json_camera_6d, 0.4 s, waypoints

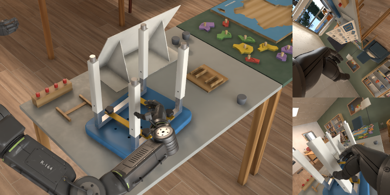R -13 38 1394, -72 -15 67, 62 -56 54, 43, tips 12 11 104, 18 67 105, 3 67 105, -11 68 103, -23 69 92. L -591 -327 1825, 38 -63 68, -92 -29 25, 43, tips 12 -11 105, 17 -67 105, 3 -67 105, -10 -67 102, -24 -69 92. Base. Camera 1203, 1 -75 -66
{"right": {"position": [-0.013, 0.038, 1.394], "rotation": [-0.300, -0.812, -0.500, 0.622, -0.564, 0.543], "gripper": 0.043, "thumb": [0.012, 0.011, 0.104], "index": [0.018, 0.067, 0.105], "middle": [0.003, 0.067, 0.105], "ring": [-0.011, 0.068, 0.103], "little": [-0.023, 0.069, 0.092]}, "left": {"position": [-0.591, -0.327, 1.825], "rotation": [-0.046, 0.721, 0.692, -0.924, -0.294, 0.245], "gripper": 0.043, "thumb": [0.012, -0.011, 0.105], "index": [0.017, -0.067, 0.105], "middle": [0.003, -0.067, 0.105], "ring": [-0.010, -0.067, 0.102], "little": [-0.024, -0.069, 0.092]}, "base": [0.000, 0.000, 0.000]}

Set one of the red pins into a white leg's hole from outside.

{"right": {"position": [0.005, 0.041, 1.378], "rotation": [-0.301, -0.812, -0.500, 0.622, -0.565, 0.543], "gripper": 0.044, "thumb": [0.012, 0.011, 0.104], "index": [0.018, 0.067, 0.105], "middle": [0.003, 0.066, 0.105], "ring": [-0.011, 0.068, 0.103], "little": [-0.023, 0.070, 0.092]}, "left": {"position": [-0.591, -0.327, 1.825], "rotation": [-0.046, 0.721, 0.692, -0.924, -0.294, 0.245], "gripper": 0.043, "thumb": [0.013, -0.011, 0.105], "index": [0.017, -0.067, 0.105], "middle": [0.003, -0.067, 0.105], "ring": [-0.010, -0.067, 0.102], "little": [-0.024, -0.070, 0.092]}, "base": [0.000, 0.000, 0.000]}
